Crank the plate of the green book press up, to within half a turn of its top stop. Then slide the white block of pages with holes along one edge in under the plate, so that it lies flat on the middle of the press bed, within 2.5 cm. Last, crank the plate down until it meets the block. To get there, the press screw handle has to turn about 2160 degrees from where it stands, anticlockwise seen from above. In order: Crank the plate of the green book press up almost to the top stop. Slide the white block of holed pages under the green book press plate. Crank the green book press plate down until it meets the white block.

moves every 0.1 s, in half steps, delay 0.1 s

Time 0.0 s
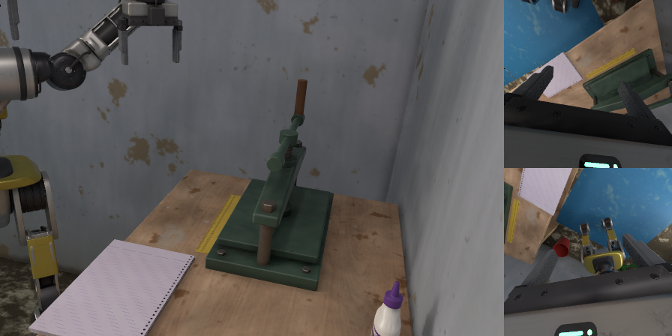C523 R382537458500600500415500447110e319515444 L445553517500600500585500553110e430524583

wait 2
L504500501499502498500
L513502502497506497500e497502505
L522504503494510494500e497506509
L531504504492514490500e496508512
L540504506494518487500e496510514
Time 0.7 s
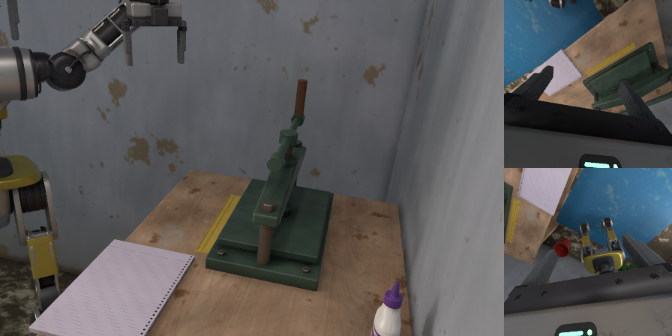C523 R382537458500600500415500447110e319515444 L449554518504600496588498547110e429525585

L549504509492522484500e496512518
L557506513493526479500e495514523
L565506518494530477500e495518523
L570506521496534474500e494520525
L576508525499536471500e494524525
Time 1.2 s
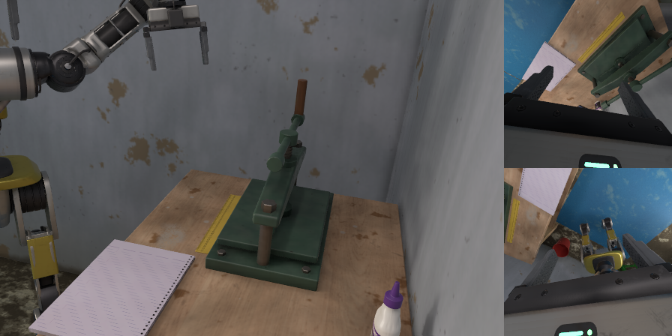C523 R382537458500600500415500447110e319515444 L463555521519598488595485527110e428528589

L580508530504538467500e494526525
L583508534507542464500e494528525
L584508537513544462500e494530527
L583510540518544460500e496532525
L583510542524546458500e497534522
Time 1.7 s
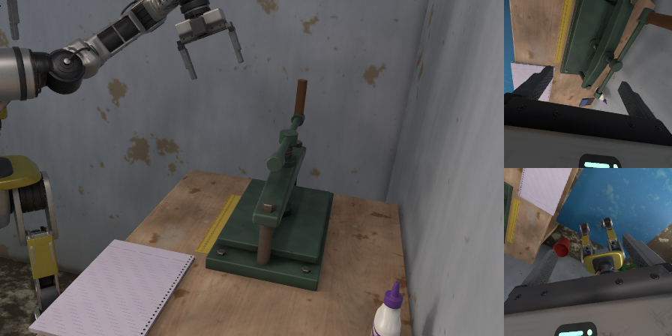C523 R382537458500600500415500447110e319515444 L485558530542589482589456489110e427536596

L580510543529546459500e497534522
L575512542533546460500e498534520
L572514539538544462500e499536517
L567514537542544463500e502536512
L562514534545542464500e502536512
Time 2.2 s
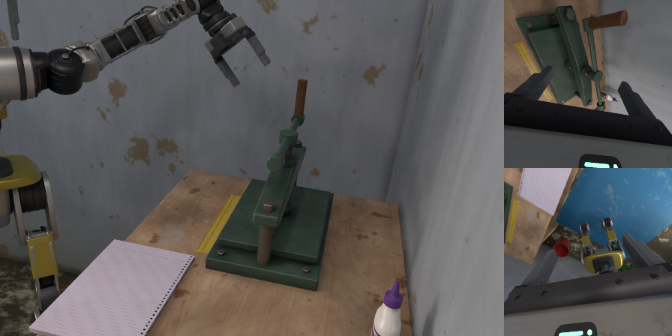C523 R382537458500600500415500447110e319515444 L505561541564575483555440441110e427545602

L554512529546540466500e500534513
L548512524546538468500e503530508
L544512519545534470500e501530508
L539512515544532473500e504530505
L533510510542528475500e503524503
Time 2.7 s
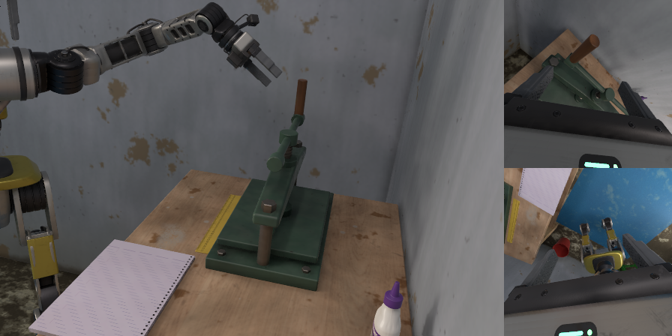C523 R382537458500600500415500447110e319515444 L519565548580559486509466406110e427555604

L527510506537524479500e504520501
L522508503534520482500e504518501
L518506503528518484500e503516501
L513504502523514488500e501512502
L509504501516510492500e502508499
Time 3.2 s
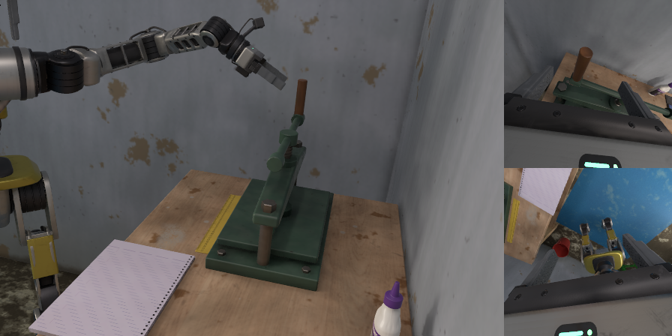C523 R382537458500600500415500447110e319515444 L525567549585550486488493401110e428559604

L506502500509506495500e502506499
hold
L500500500502500499500
hold
L500500500500500500500
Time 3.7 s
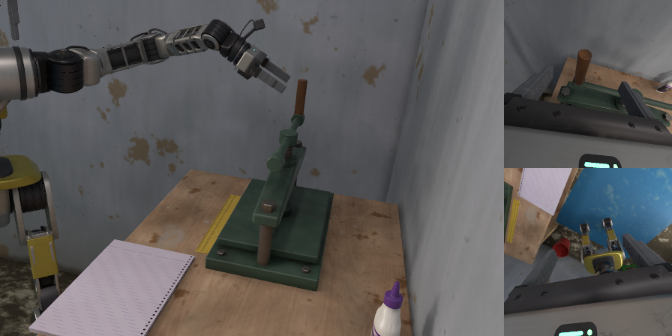C523 R382537458500600500415500447110e319515444 L526567549586548487485500401110e428561604

L500500500500500500481
L516502503498496494500
L539508502497488486476
L554512503498484482500
L561514505499482479481
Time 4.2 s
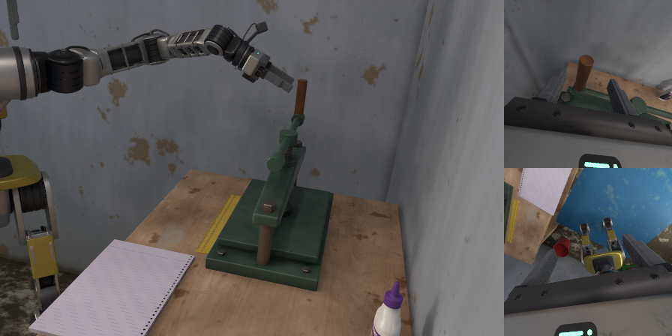C523 R382537458500600500415500447110e319515444 L533569549591541492491500400069e431561602

L559512506499482479500
L554510505499484479500
L537506503499488485500
L515504501
L503500501499498498500
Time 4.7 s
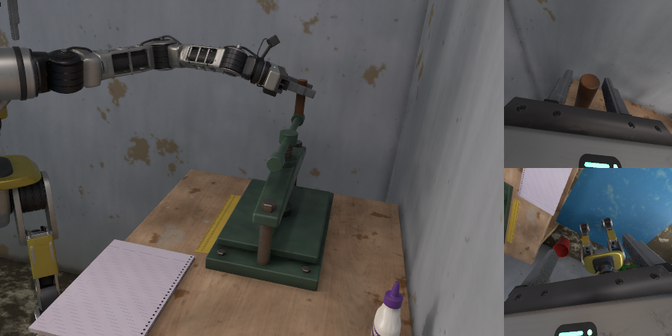C523 R382537458500600500415500447110e319515444 L544571550596528503503500400050e438563597

L498500501499500498460
L500500500500500500460
L500500500500500500460
L499498498500500500490
L499498498500500500490
L499498498500500500490
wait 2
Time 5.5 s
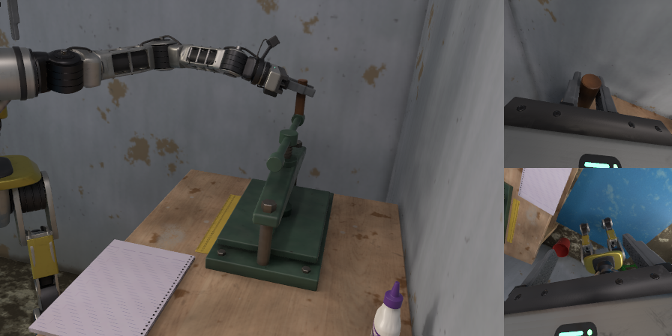C523 R382537458500600500415500447110e319515444 L544571551596528503504500400024e438563597

L453498505
L408498507e448494547
L381498497
L382498482
L391498464500504500500
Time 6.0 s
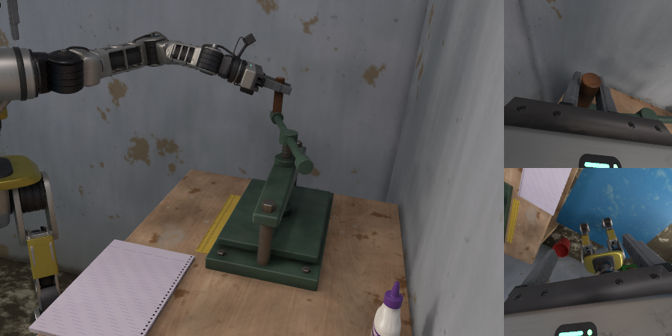C523 R382537458500600500415500447110e319515444 L523571550596527504504500400024e427561606

L396498448500508500500e478500516
L405498430500514500500e498504501
L415498416500516500500e520506485
L429498401500516500500e545508470
L444498388500520500500
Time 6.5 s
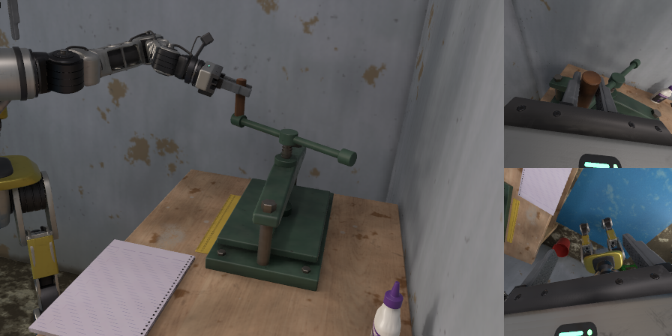C523 R382537458500600500415500447110e319515444 L501571535596527497497500400025e426561606

L461498376501524502500
L480498376500522500500
L500500372500522500500
L515500373500520500500
L534500379500518500500
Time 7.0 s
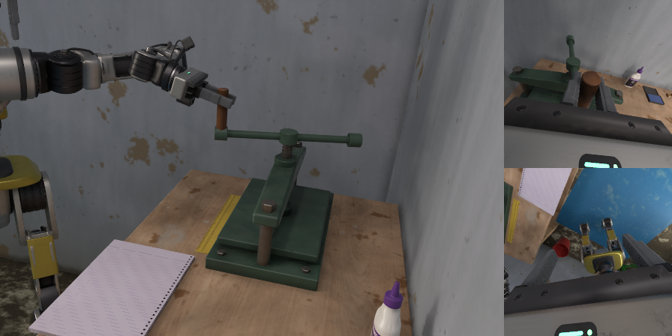C523 R382537458500600500415500447110e319515444 L495570502594528481480500402025e448567583

L546500384500516500500
L564500394500512500500
L576500405500510500500e525514424
L587500420e518504433
L596500432e513504437
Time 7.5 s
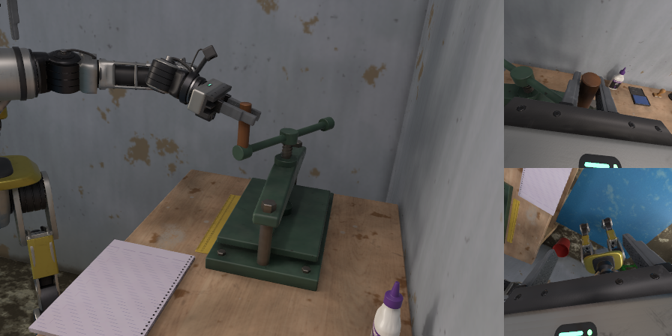C523 R382537458500600500415500447110e319515444 L512570476592528474473500404024e457572560

L604500451500502500500
L608500464
L612500482500500500500
L615500498499498498500
L613498515499494498500
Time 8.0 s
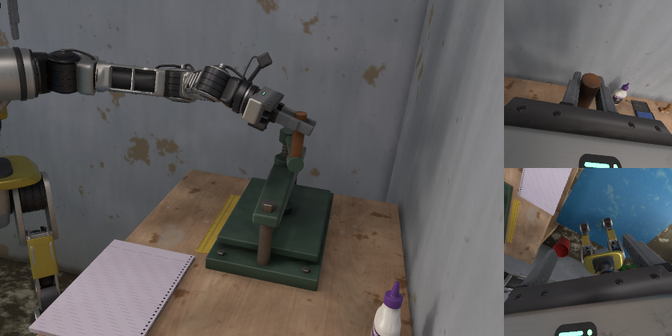C523 R381537458500600500415500447110e319515444 L541570470593528476475500403025e459573546

L609498531500496500500
L603500550500494500500
L595498565499492498500
L584498582499490498500
L573500598500492500500
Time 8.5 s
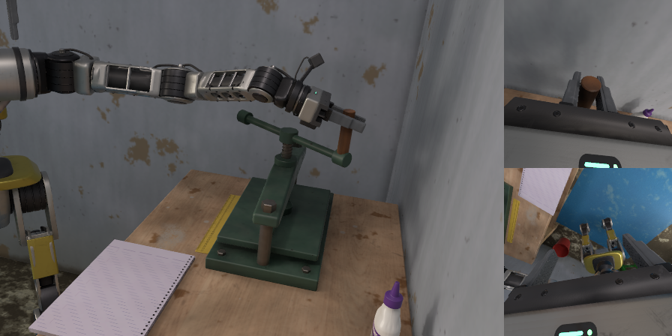C523 R382537458500600500415500447110e319515444 L566569484595527483483500402025e458570536

L558500611500492500500
L541500623500488500500
L522500630500488500500
L506500631500490500500
L484500630500492500500
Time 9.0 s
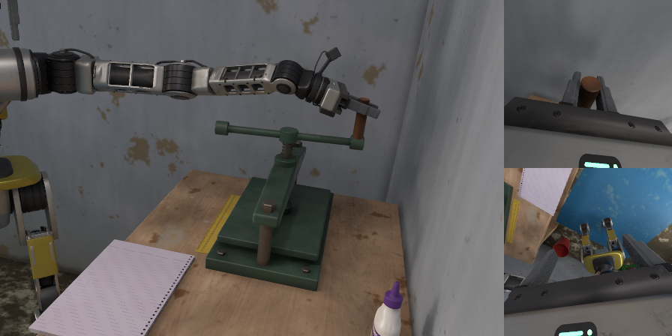C523 R382537458500600500415500447110e319515444 L576569513596527492492500400024e459569547

L468500625501492502500
L452500615501490502500
L437500607501492502500
L420500596500494500500
L410500585501494502500
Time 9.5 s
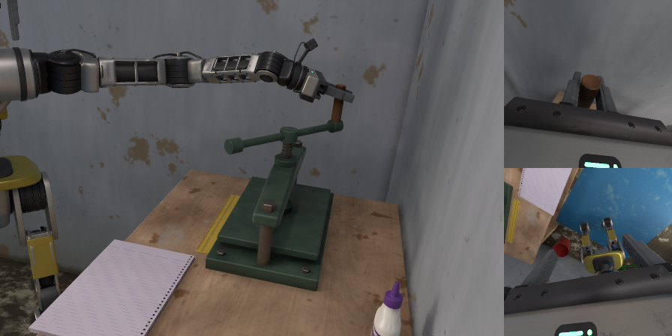C523 R382537458500600500415500447110e319515444 L562569541596527500500500400024e450568580

L400500567499494503500e429470604
L391500553501496502500e428478589
L385500536e427480577
L382500518501498502500e430480563
L382500499e439486550
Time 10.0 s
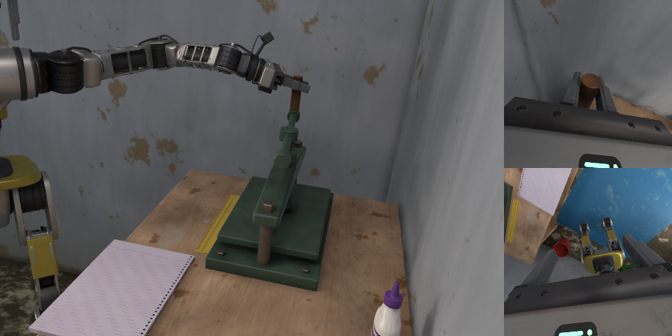C523 R382537458500600500415500447110e319515444 L535569552596527505505500400025e432562602

L382500482501504502500e447492539
L388500461501506502500e463496527
L394500447501508502500e481498513
L405500428500512500500
L417500414501516502500
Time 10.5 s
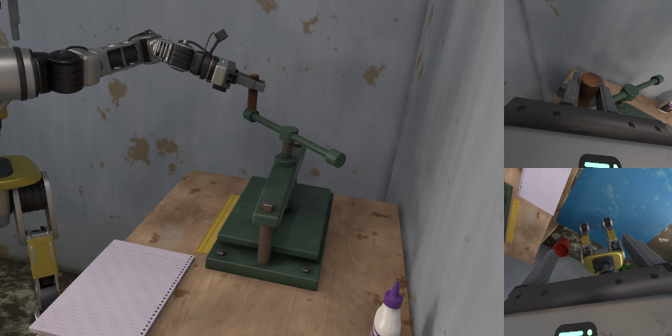C523 R382537458500600500415500447110e319515444 L507569541596527500500500400024e425561607

L431500399501518502500
L443500386500522500500
L465498375500524500500
L483500373500522500500
L499500370500522500500
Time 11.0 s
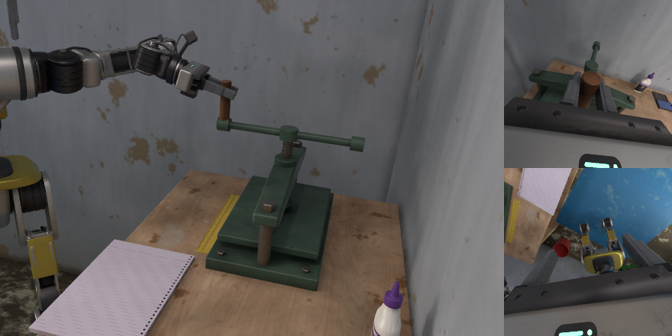C523 R382537458500600500415500447110e319515444 L494568517595527488488500401025e437562597

L515500373500522500500
L531500382500516500500
L547500387500514500500
L562500395500512500500e534518417
L575500408500508500500
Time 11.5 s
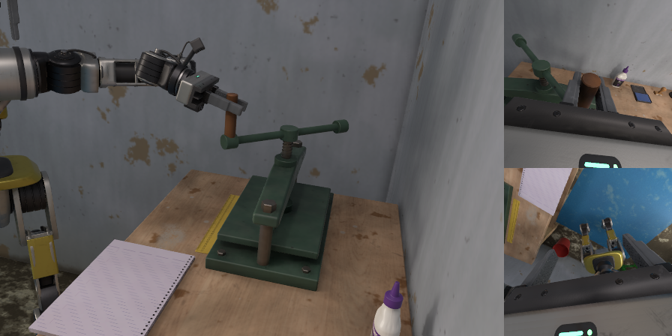C523 R382537458500600500415500447110e319515444 L502568486593528475474500403025e454570572

L587500420
L596500434
L604500451
L611500465500502500500
L615500485500498500500
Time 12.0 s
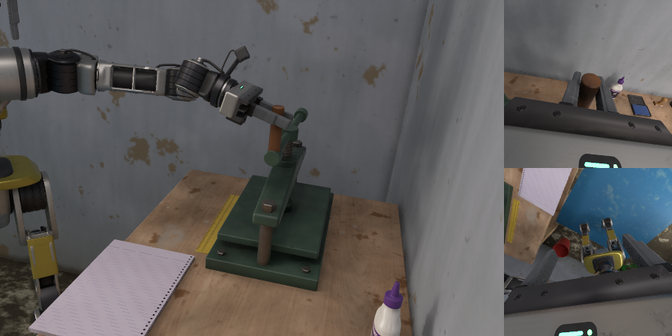C523 R382537458500600500415500447110e319515444 L530568470593528474473500404024e458573550

L616498500499496498500
L612498520499496498500
L609498536499496498500
L600498555500492500500
L594498572499492498500
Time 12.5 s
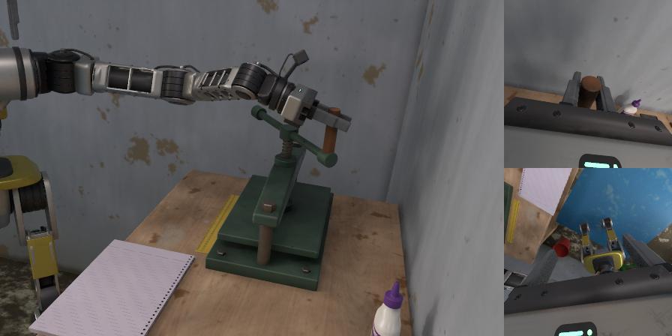C523 R382537458500600500415500447110e319515444 L558568476594528480479500402024e458571538

L579498592499490498500
L561500602500490500500
L534500577
L512500542500496500500
hold
